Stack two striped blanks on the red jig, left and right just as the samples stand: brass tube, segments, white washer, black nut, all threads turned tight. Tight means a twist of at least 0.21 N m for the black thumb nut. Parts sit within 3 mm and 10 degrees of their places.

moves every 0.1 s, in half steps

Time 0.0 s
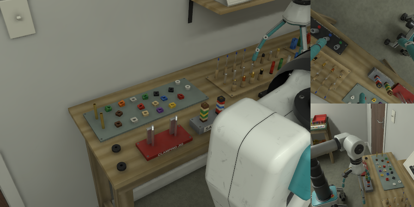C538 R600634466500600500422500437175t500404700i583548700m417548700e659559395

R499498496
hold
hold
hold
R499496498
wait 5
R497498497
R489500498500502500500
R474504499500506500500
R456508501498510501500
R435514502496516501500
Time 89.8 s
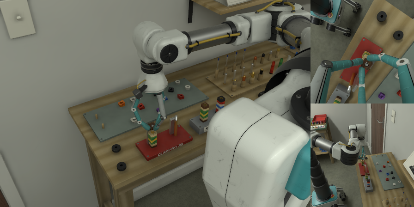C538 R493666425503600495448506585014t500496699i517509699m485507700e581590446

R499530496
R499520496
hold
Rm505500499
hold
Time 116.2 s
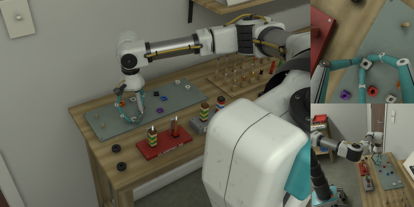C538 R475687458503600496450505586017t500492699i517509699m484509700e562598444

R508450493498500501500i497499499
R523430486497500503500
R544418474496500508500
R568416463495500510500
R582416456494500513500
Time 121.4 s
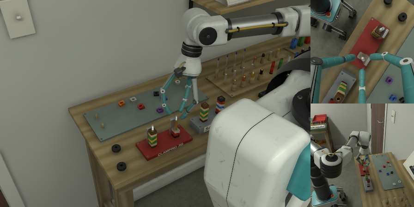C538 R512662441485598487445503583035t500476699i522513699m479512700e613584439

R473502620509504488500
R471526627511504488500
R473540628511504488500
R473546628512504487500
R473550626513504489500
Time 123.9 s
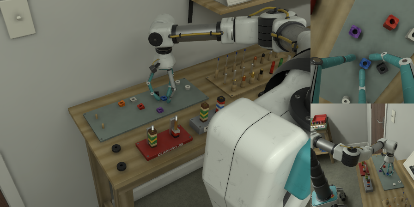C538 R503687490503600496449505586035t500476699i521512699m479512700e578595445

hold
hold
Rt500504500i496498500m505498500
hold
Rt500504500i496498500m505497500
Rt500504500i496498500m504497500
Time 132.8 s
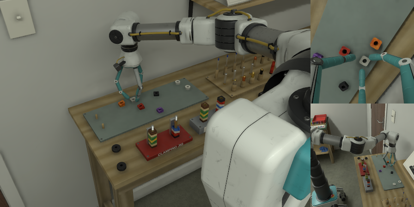C538 R473684489503600496450505586035t500476700i521512700m479512700e547595442

R501518496
hold
hold
hold
Rt500503500i497498500m503499500
Rt500505500i496497500m505497500
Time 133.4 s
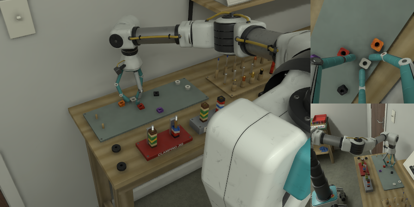C538 R473687489503600496450505586033t500477699i520512700m480511700e547596441

R501498496t500505500i496497500m505497500
Rt500505500i495497500m505497500
Rt500505500i499500500m501500500
Rt500505500
Rt500505500
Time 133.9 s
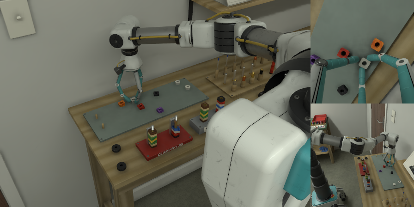C538 R473687488503600496450505586022t500486699i517509700m483509700e547596441

Rt500505500
Rt500505500
Rt500505500
Rt500502499i495498498m505498498
hold
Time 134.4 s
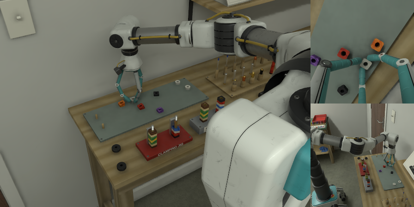C538 R473687488503600496450505586017t500493699i517509700m484509700e547596441

R501494497t500501499i495498499m506497499
R501476496m505498499
R504456492
R518438474499500503500e547472519
R537432449498500505500
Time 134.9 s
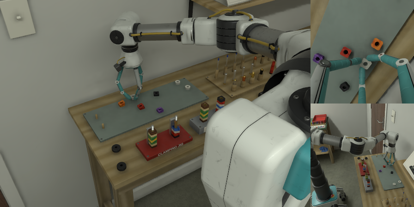C538 R473682487502600496450505586017t500492699i516509700m484509700e550594442

R561434425494500508500
R575438407493500509500
R582442397493500509500
R585444391491500510500m504498499e639480504
R586446389491500512500
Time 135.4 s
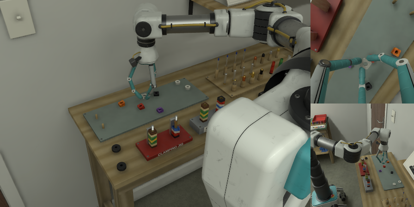C538 R487670471496600493449504586016t500492699i516509700m484509700e577590446

R586448389491500512500
R585452387491500512500m505498499
R583458388491498510500
R580472395493498509500i496498499
R574486404492498507500
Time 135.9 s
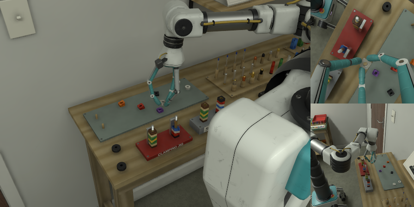C538 R503661449488599489449504586016t500492699i516508700m484508700e602587443

R559496422494500506500
R543498440495500504500
R525500463
R512498481496500501500
hold
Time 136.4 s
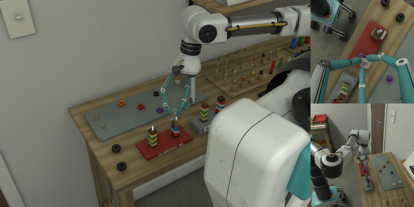C538 R511661438485598486449504586016t500492699i517508700m484508700e613585439

R501498496
hold
hold
R501504496500496500500
R501510496500494500500
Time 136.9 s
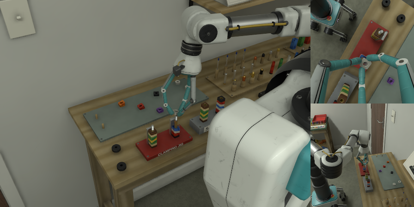C538 R512661438485598485448505585016t500492699i517508700m484508700e614585438

R502518495
R501522496e504500499
R501526496502498499500
R499530496
R499530496
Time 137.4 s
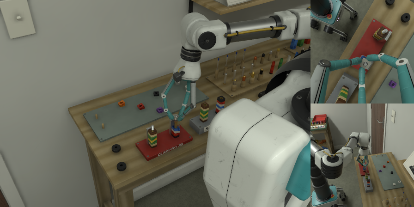C538 R512667437486598485446505584016t500492699i517508700m484508700e613586439

R499530498
R501530497501500502500
R501532497
R501534496
R499530496
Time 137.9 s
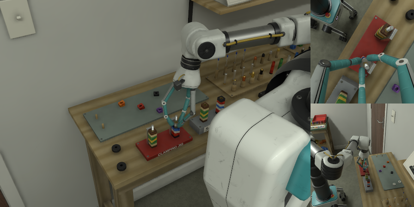C538 R512674437485598485446504584016t500492699i516508700m484508700e613589438

R499520498
R499510498
hold
hold
hold
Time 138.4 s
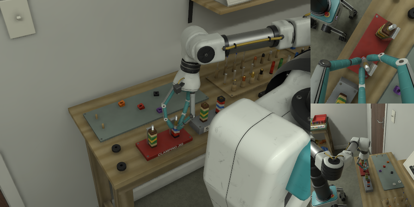C538 R512676437485598485446504584016t500492699i516508700m484508700e613590438

Rt500501500i497499499m504498499
R501496496i499500500m501499500
Rt500499500i501500500m499500500
R502496493i501501500m499501500
R501492496t500498500i502501500m498501500
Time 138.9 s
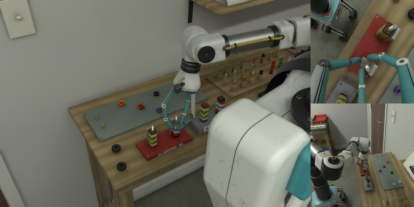C538 R512676437485598485446504584019t500491699i518509700m483509700e613590438

R501484496t500497500i502501500m498502500
R501460496t500492500i505503500m496503500
R497438499t500487500i506504500m495504499
R489418510501500497500i503503500m497502499
R474414528502500495500i499501499m500500499
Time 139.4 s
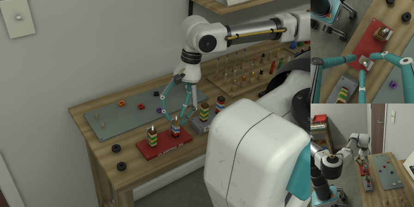C538 R511666438485598486446504584037t500477699i524513700m477513699e613587438

R450442556506500494500i497499500m502499500
R428478583509502490500e414498533
R416514598511502488500
R410534604512502487500
R410544604512502487500
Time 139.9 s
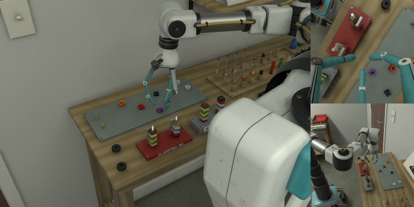C538 R497665456492599491447504585034t500477699i521512700m479512700e596587444

R413550603513502489500
R416550600513504489500
R423548593514502491500
R434540578512502492500
R451530560511502494500e420506496
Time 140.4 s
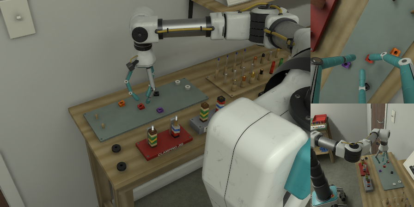C538 R482674475499600497449502586034t500477699i521512700m479512700e571592446

R470518536e450502497
hold
R495502504
hold
hold
hold
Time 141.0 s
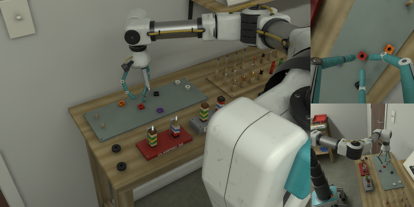C538 R479676479500600500449500586034t500477699i521512700m479512700e565592446

R499512492504500488500
R497526486506500475500
R496538482508500469500
R495542485509500471500
R499538490
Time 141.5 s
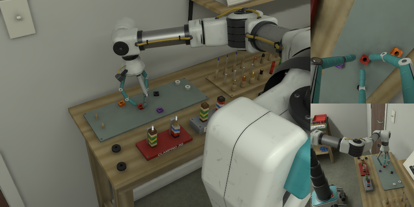C538 R480683477515599504449504586034t500477699i521512700m479512700e556594444

R500532494503500490500
R503520497
hold
hold
hold
Rt500504500i495497500m504498500
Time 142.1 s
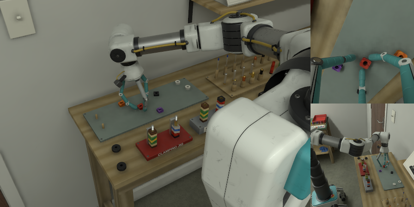C538 R480686477517598504450505586034t500477699i520512700m480512700e553596443

hold
Rt500504500m504498500
Rt500504500i496498500m504498500
Rt500504500i499500500m501500500
Rt500504501
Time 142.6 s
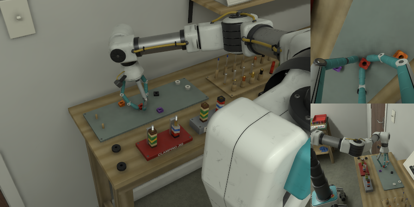C538 R480686477518598504450505586023t500484699i516509700m483510700e553596443

Rt500504501
Rt500505500
Rt500506500
Rt500506500
Rt500506500
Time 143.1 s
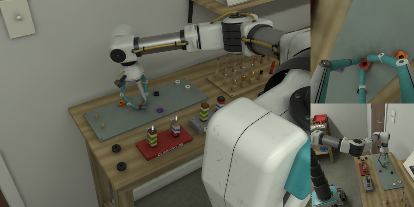C538 R480686477518598504450505586018t500492700i516509700m483510700e553596443

Rt500502499i496498499m505497499
R499488496i495498499
R499468496t500501499i494497499m507496499
R510446486501500502500i495499499m505498499
R527428467498500505500t500503499m506499498
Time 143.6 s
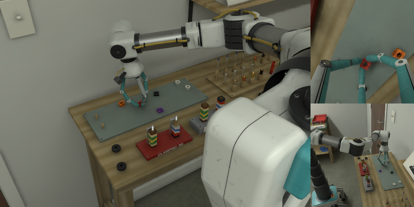C538 R481681476517598505450505586015t500493700i515508700m483509700e554595443

R548424443495500510500e593468522
R564424424492500513500
R577426411489502517500t500501500
R580428404487502517500
R584432400487500517500
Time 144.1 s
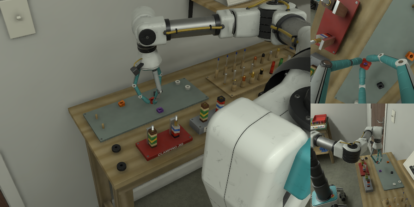C538 R493667461507600499450504586016t500493700i515508700m484509700e577589447

R584440396487500517500
R582454397487500517500e631478481
R580472402489500517500e625478475
R568486416490500514500e605484473
R553496434491500510500
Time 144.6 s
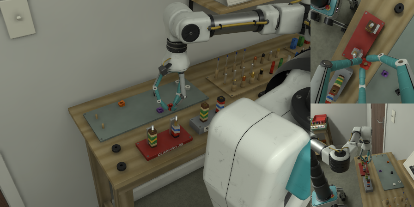C538 R508660442495600493449503586016t500493700i515508700m484509700e602585443

R535500454
hold
R506498487498500501500i494499499
hold
hold
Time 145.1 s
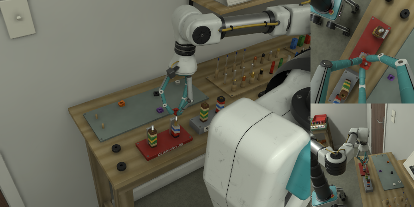C538 R511660438493599491449504586016t500493700i515508700m484509700e608585441

R501498496
hold
R502502493498500501500
R503506490
R503512490
R502516493
R501522496
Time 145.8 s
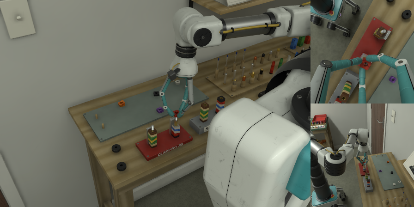C538 R512662437493599490449505586016t500493700i515508700m484509700e608585441

R499526498
R499528498
R499528498501502502500
R499528498
R501526497
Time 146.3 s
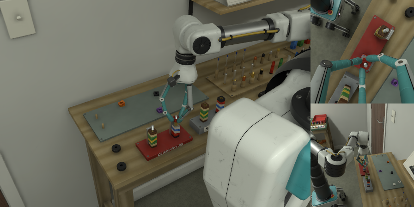C538 R512668437492599490449505586016t500493700i515508700m484509700e608588440

R501526497
R499524496
R499516496
hold
hold
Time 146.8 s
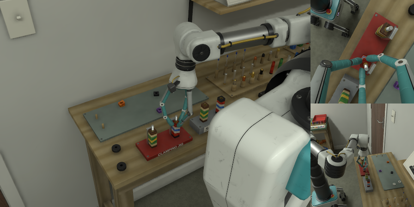C538 R512672437492599490450505586016t500493700i515508700m484509700e608590440

hold
hold
R501498496t500501500i497499499m503499499
Rt500501500i500500501m500500501
Rt500499500i501501500m499500500
R501496496t500498500i501501500m499501500
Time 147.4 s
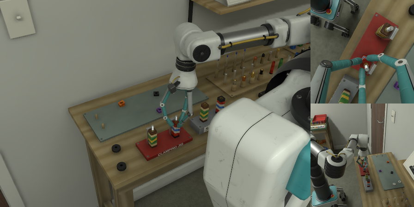C538 R512673437492599490449505586017t500493700i516509701m482510700e608590440

R501492496t500497500i502501499m498501499
R501484496t500497500i502501500m498502500
R501464496t500488500i506504500m494504500
R500444500t500486500i506504500m493504500
R493432522501504497500i503502499m496502499
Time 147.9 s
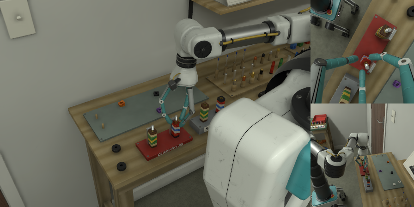C538 R512668436492599490449505586035t500480700i522513700m476514700e609588440

R485434548503510497500i499500499m500500499
R474458583503516497500i498499500m503498500
R467488609505522496500m504498500e461490516
R463514623504526494500e445504517
R461528630506528494500e438508518
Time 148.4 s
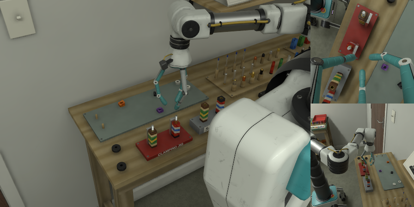C538 R507662453493599492459504591035t500476700i521512700m479512699e603586443

R461536630506528494500
R461540630508528493500
R461540630509528495500
R461542629508528493500
R463540623508526493500
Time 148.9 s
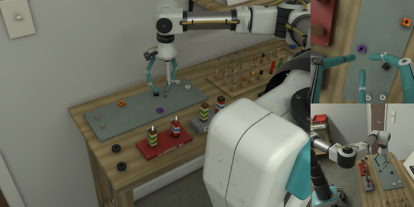C538 R500670480497600496478503597035t500476700i521512700m479512699e586589446

R466538614506524494500
R472530595507520495500
R479524573506516498500e427506498
R486512545506510498500
hold
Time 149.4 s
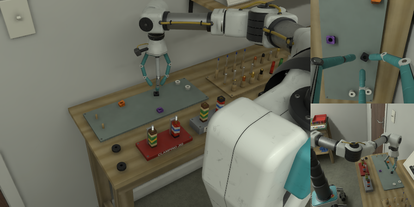C538 R495677499500600499491501600035t500476700i521512700m479512699e569592446

hold
hold
hold
R501512491498500501500
R500528487494500500500
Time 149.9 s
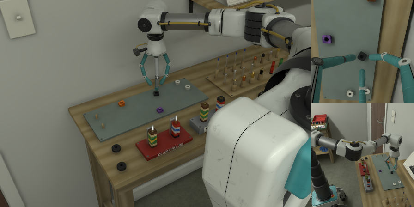C538 R494678500501600499492501600035t500476700i521512700m479512699e568592446

R502540487491500499500
R500544487491500499500
R501538491
R500530494
R501518496
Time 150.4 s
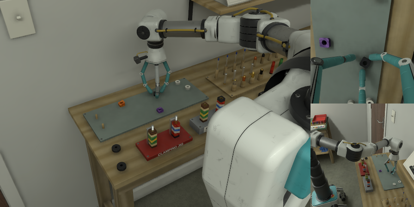C538 R495686498501600495492505600035t500476700i521512700m479512699e565595445

hold
hold
hold
Rt500504500i497498500m502499501
Rt500506500i495497500m504498501
Rt500506500m504497500
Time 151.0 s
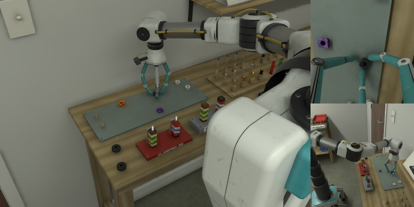C538 R495687498501600495492505600029t500480700i518511700m481511700e565596445

Rt500506500i495497500m505497500
Rt500506500i495497500m505497500
Rt500506500i499500500m501500500
Rt500506499m501500499
Rt500506500
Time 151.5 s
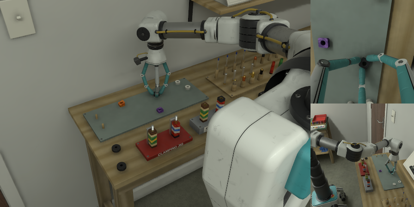C538 R495687498501600495492505600019t500490700i516509700m483510700e565596445

Rt500502500
Rt500501499i495498498m506497498
R501496497i495498499
R501478496
R501458491m504499499
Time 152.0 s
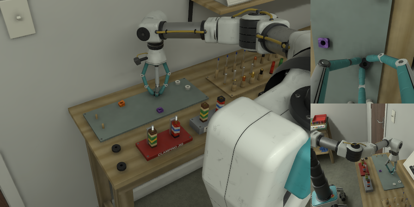C538 R495686498501600495492505600017t500491699i515508700m484509699e565596445

R508440468500494500500
R515432440500488500500e563472510
R525434410500480500500e584472509
R531438389500476500500e592474503
R534442375500472500500e590480498
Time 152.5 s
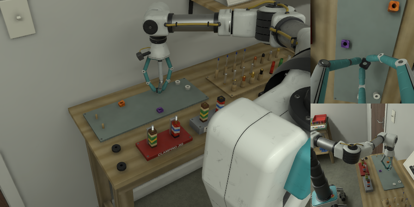C538 R498675487501600496484504599017t500491699i515508700m484509699e578591446

R534444369498472501500e585478495
R534446367498472501500m505499499
R534448367497472499500
R535454366497472499500
R535460366497472499500
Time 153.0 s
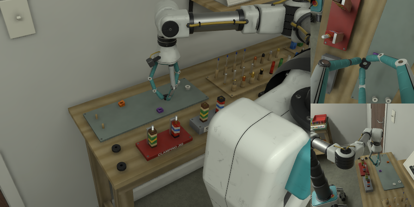C538 R505664461501600497465504594017t500491699i515508700m484509700e593587445

R536474373497474499500i495499498
R531488385499476498500i496499499m504498499
R525496408499482498500
R518500430497486499500i496499499
R511500458
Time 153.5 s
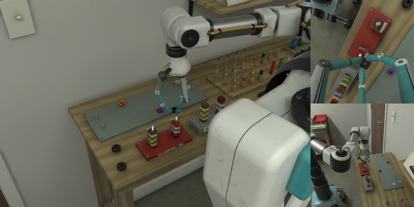C538 R511662440502600497451504587016t500492699i515508700m484508700e600587443

hold
hold
hold
hold
R501502496
R502508493502500499500
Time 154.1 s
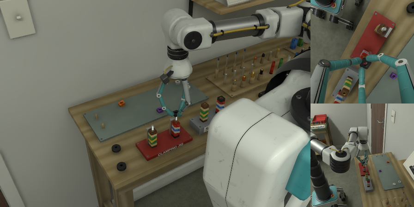C538 R511662438503600496450505586016t500492699i515508700m484508700e601587443

R502514493
R502518495
R501524496
R499530498501500502500
R499530496e503506497
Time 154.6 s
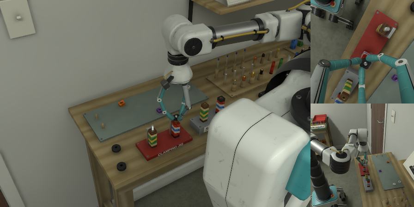C538 R512666437503600496450505586016t500492699i515508700m484508700e601589443

R499528498
hold
hold
hold
hold
